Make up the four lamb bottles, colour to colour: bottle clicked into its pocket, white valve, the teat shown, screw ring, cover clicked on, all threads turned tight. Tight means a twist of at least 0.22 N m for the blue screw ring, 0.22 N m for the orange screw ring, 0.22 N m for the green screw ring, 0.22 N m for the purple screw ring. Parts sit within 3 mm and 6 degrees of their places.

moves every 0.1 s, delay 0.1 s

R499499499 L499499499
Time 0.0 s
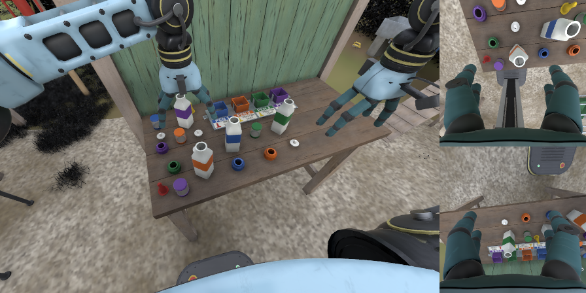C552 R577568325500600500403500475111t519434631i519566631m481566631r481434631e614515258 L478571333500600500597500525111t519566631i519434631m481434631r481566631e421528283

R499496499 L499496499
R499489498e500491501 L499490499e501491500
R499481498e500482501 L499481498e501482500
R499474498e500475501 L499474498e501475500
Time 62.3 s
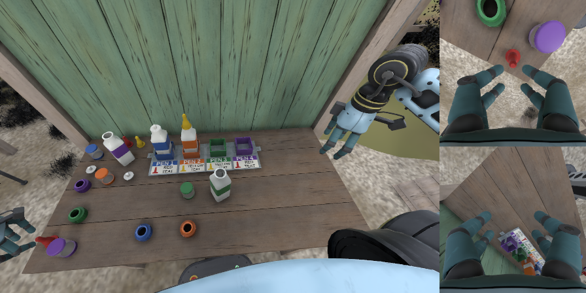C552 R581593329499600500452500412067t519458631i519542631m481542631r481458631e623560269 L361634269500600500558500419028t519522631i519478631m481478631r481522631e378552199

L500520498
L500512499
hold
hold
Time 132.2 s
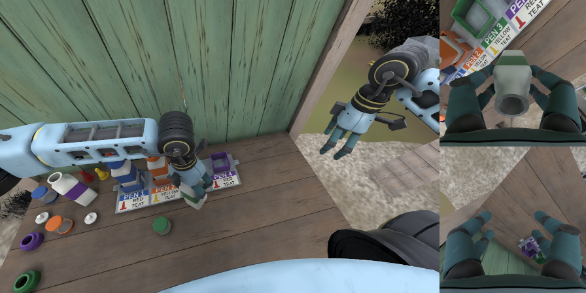C552 R581593329499600500452500412067t519458631i519542631m481542631r481458631e622560268 L479611306500600500591500458049t518532630i519466631m481467631r481532631e406551281

L484484564501454500500
L486489555501462500500
L488494545501472500500
L491501533502483500500
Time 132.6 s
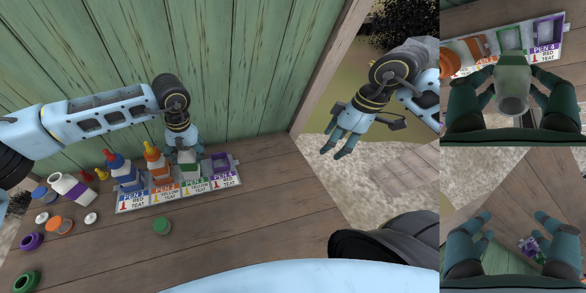C552 R581593329499600500452500412067t519458631i519542631m481542631r481458631e622560268 L473606327501600499599500510049t518532630i519466631m481467631r481532631e411550283

L494508520502491500500
L497511510
hold
hold
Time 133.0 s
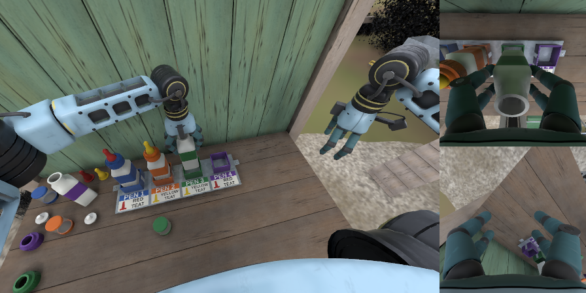C552 R581593329499600500452500412067t519458631i519542631m481542631r481458631e622560268 L471607337501600500597499526049t518532630i519466631m481467631r481532631e414550285

hold
hold
L499504498500500501500
L499508498
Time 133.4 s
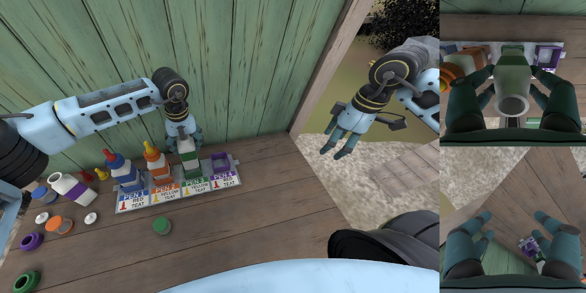C552 R581593329499600500452500412067t519458631i519542631m481542631r481458631e622560268 L471608337501600501597499526049t518532630i519466631m481467631r481532631e414551285

L499512498
L499514498
L499517499500501500500
L499520499
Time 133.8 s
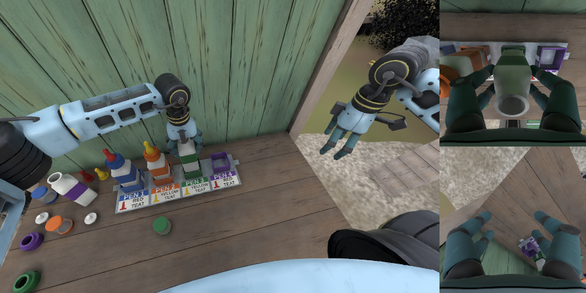C552 R581593329499600500452500412067t519458631i519542631m481542631r481458631e622560268 L471613337500600500597500526049t518532630i519466631m481467631r481532631e414552285

L499522499
L499522499
L499523498
L500522498
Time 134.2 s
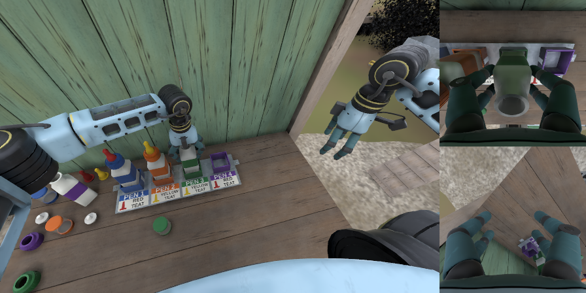C552 R581593329499600500452500412067t519458631i519542631m481542631r481458631e622560268 L471620337500600500597500525049t518532630i519466631m481467631r481532631e415556285

L499519498
L499517498
L498517498
L498516498
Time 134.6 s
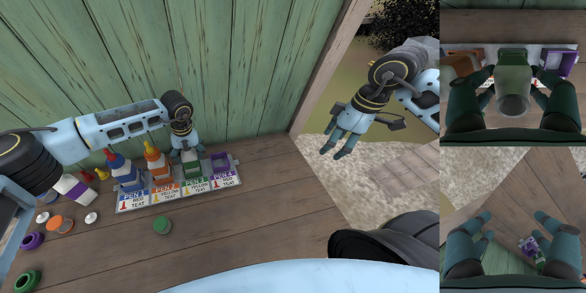C552 R581593329499600500452500412067t519458631i519542631m481542631r481458631e622560269 L471623338500600501597500525049t518532630i519467631m481467630r481533630e415558286

L498511498
L498506498
L498501498
L498497498
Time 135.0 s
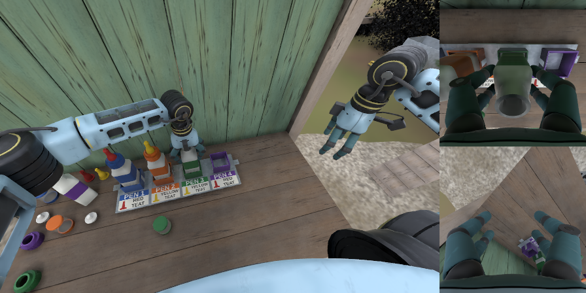C552 R581593329499600500452500412067t519458631i519542631m481542631r481458631e622560269 L471623338500600500597500525049t518533630i519467631m481467630r481533630e415558286

L498497498e499495500
L498497498
hold
hold
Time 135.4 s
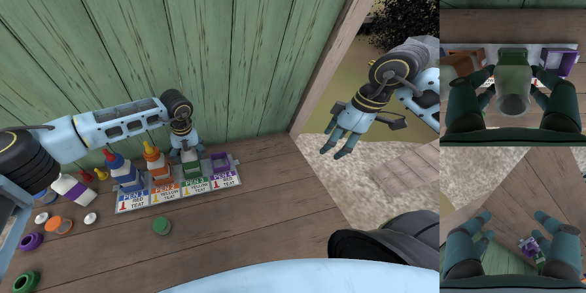C552 R581593329499600500452500412067t519458631i519542631m481542631r481458631e622560268 L471622337500600500597500525049t518533630i519467631m481468630r481533630e415556285

hold
L498498498t500488498i500518496m500518496r500481496
L499499498t500499500i500499500m500499500r500499500
Lt500502500i500498500m500498500r500502500
L499497498t500504500i500496500m500496500r500504500
L499487498t500507500i500492500m500492500r500507500
L499474499t500507500r500507500
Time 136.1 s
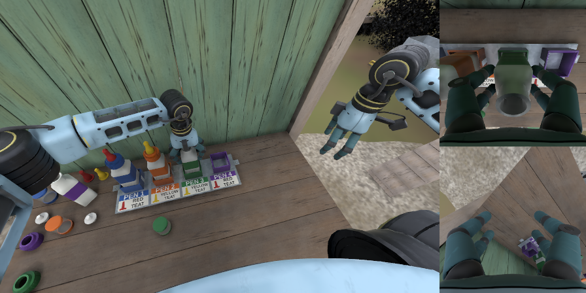C552 R581593329499600500452500412067t519458631i519542631m481542631r481458631e622560268 L471622337500600500597500525055t518536630i519465631m481465630r481536631e415556285

L499457499i500495500r500504500
L499445499t500501500
L495438497500501500500t500500501m500499501
L489439495500503500500
